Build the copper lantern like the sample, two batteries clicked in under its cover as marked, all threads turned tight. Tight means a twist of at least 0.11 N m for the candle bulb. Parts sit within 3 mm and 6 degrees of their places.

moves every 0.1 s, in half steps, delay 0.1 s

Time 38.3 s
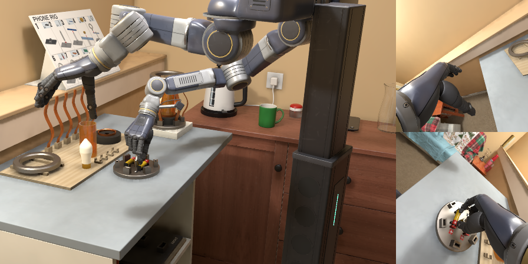C519 R462648617499600498464498407007t512536624i521571624m506545565r490542558l479541552e539589675 L431579518480598502597520490096t515512623i521394624m504394625r487393622l472396602e456537584

R516528503
R516530503
hold
hold
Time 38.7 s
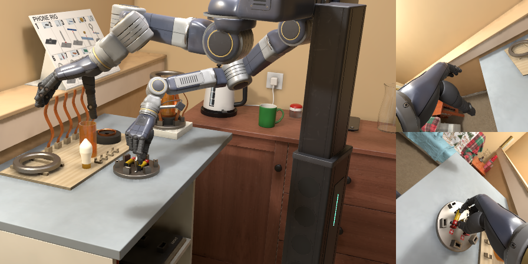C519 R462648617498600498464497407007t511537624i520571624m506545565r490542558l479541552e539588676 L431579518480598502597520490096t515512623i521394624m504394625r487393622l472396602e456537584

hold
hold
R511514501
R509500501
R506488500
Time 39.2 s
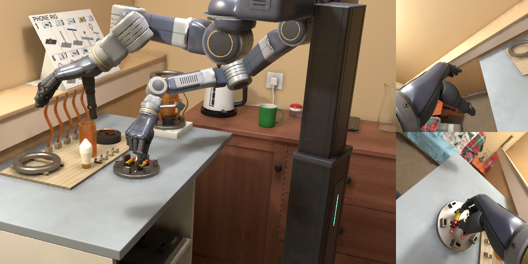C519 R463648617499600498464498407007t511537624i520572625m506545565r490542558l479541552e539588676 L431579518480598502597520490096t515512623i521394624m504394625r487393622l472396602e456537584

R506478498
R504472499
R504476501
hold
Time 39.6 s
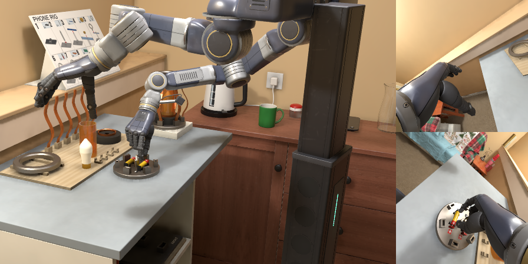C519 R463643617500600500464500407007t515537624i521573626m506545565r490542558l479541552e538587677 L431579518480598502597520490096t515512623i521394624m504394625r487393622l472396602e456537584

R503496501
hold
R502498499
hold
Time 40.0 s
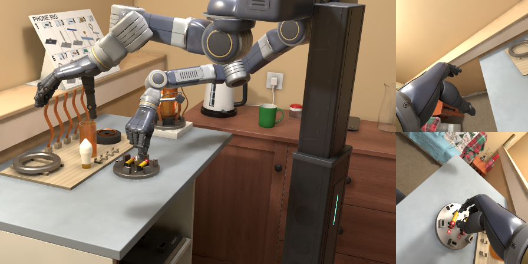C519 R463642617500600500464500407007t515537624i521573626m506545565r490542558l479541552e538586677 L430579518480598502597520490096t515512623i521394624m504394625r487393622l472396602e456537584

hold
hold
R503510501498500501500
R503518501496500501500
R503520501
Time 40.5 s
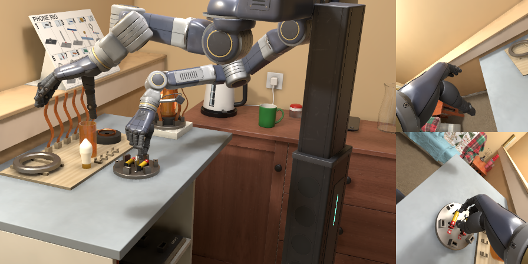C519 R463644617500600499464499407007t515537624i521573626m506545565r490542558l479541552e538587677 L431579518480598502597520490096t515512623i521394624m504394625r487393622l472396602e456537584

R503520501
R503528501e501506496
R503534501e500506494
R504534501
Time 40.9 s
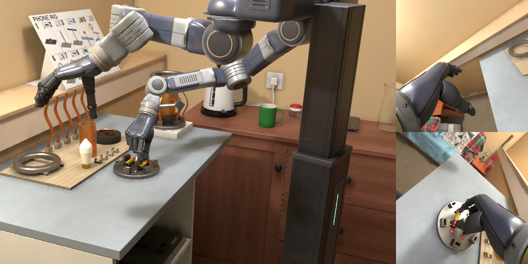C519 R463647618499600498464498407008t516536624i521573626m506545565r490542558l479541552e539588676 L431579518480598502597520490096t515512623i521394624m504394625r487393622l472396602e456537584

hold
hold
hold
R505532496500500500500
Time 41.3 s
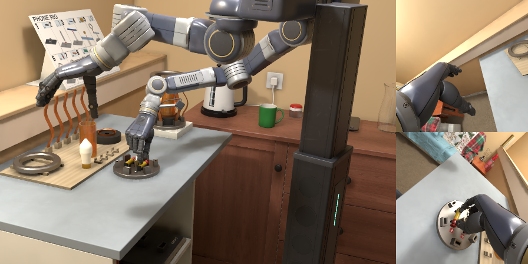C519 R463648618499600498464498407006t516538624i521573626m506545565r490542558l479541552e538588676 L431579518480598502597520490096t515512623i521394624m504394625r487393622l472396602e456537585

hold
Rt499499500i500501500
hold
R505530496
R505516496
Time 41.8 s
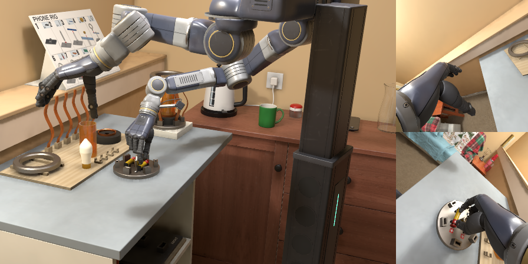C519 R463648618499600498463498407007t516537623i521573625m506545565r490542558l479541552e538588676 L431579518480598502597520490096t515512623i521394624m504394625r487393622l472396602e456537585

R507502496
R505490496
R504478499
R504472501
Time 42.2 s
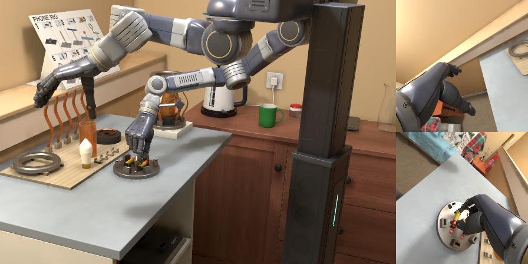C519 R463647617500600499464498407008t515536624i521574626m506545565r490542558l479541552e539588676 L430579518480598502598520490096t515512623i521394624m504394625r487393622l472396602e456537584

R506476500
R504486501
hold
hold
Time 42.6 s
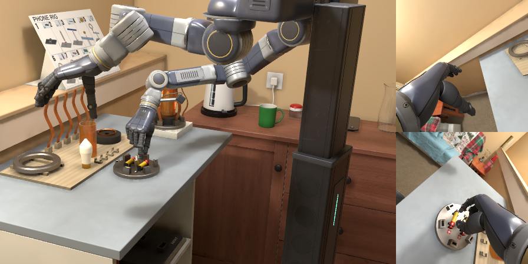C519 R463642617499600499464498407008t515536624i521574626m506545565r490542558l479541552e539587678 L431579518480598502597520490096t515512623i521394624m504394625r487393622l472396602e456537584

R502498499
hold
hold
hold
Rt500499501i500502501m500500501
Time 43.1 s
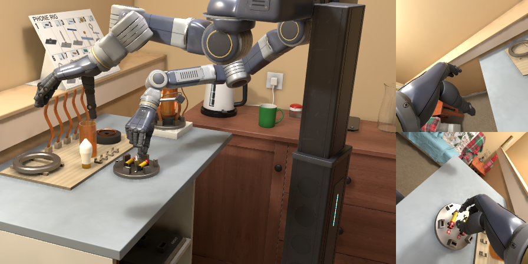C519 R463642617499600498464498407008t515536624i521574626m506545565r490542558l479541552e539587678 L431579518480598502597520490096t515512623i521394624m504394625r487393622l472396602e456537584

Rt500489502i501509501m500497511
Rt500475503i501520501m498505536r500500502l500500501
Rt500461500i502523499m499540555r500498504
Rt500466498i502521497m497556547r500499503l500498505
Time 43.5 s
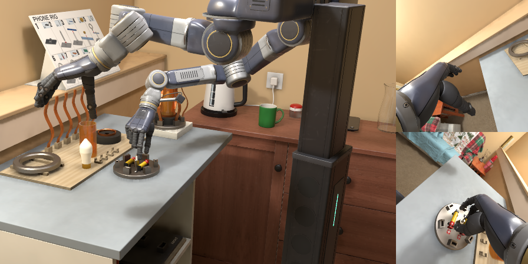C519 R463642617499600498464498407032t515520627i522589627m507544590r490542559l479541553e539587678 L431579518480598502597520490096t515512623i521394624m504394625r487393622l472396602e456537584

Rt500478497m500548523r500497504l500499504
Rt500487497m503524504r500498503
Ri500503500m502514499r500499503l500500502
Rt500497499
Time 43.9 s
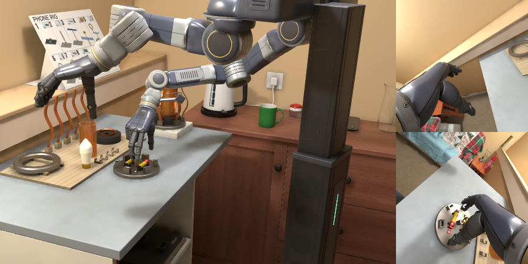C519 R463642617499600498464498407096t515490624i524605624m505599626r490539564l478540557e539587678 L431579518480598502597520490096t515512623i521394624m504394625r487393622l472396602e456537584

Ri500500501l500500502
Ri500499500r500501501
hold
Ri500501500l501499501
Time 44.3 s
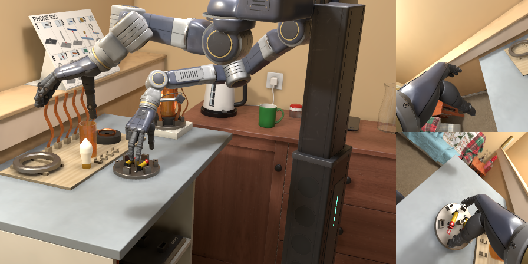C519 R463642617499600498464498407096t515488623i524603625m506606625r490540566l478540559e539587678 L431579518480598502597520490096t515512623i521394624m504394625r487393622l472396602e456537584

hold
hold
hold
hold
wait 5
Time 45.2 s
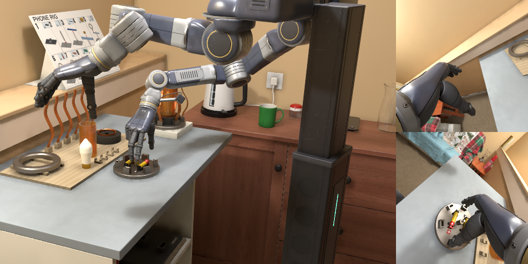C519 R463642617499600498464498407096t515488623i524606624m506606625r490540566l479539560e539587678 L431579518480598502597520490096t515512623i521394624m504394625r487393622l472396602e456537584

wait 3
R485494524498516501500
R465490553496536501500e509494514
R447484578497552503500e511490520
R438482594497562503500e510490518
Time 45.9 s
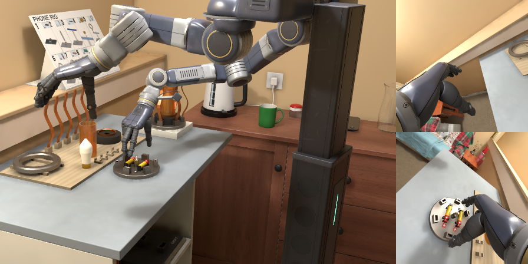C519 R457641625498600497447497415096t515488623i524606624m506606625r490540566l479539560e540586679 L431579518480598502597520490096t515512623i521394624m504394625r487393622l472396602e456537584

R438488602497568503500e511494515
R445498602497570503500e511494513
R453504601497570505500
R457506602497568505500
